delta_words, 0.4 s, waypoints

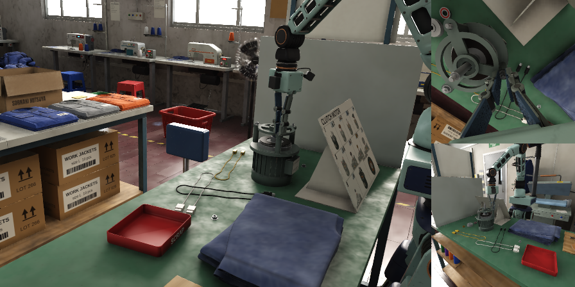R 222 313 1164, 0 100 0, 48 0 -88, 12. Base. Camera 520, 1 31 95, 100 -5 0

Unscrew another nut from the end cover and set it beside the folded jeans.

R down 3 away 1 ccw 8 close 12 B500500500
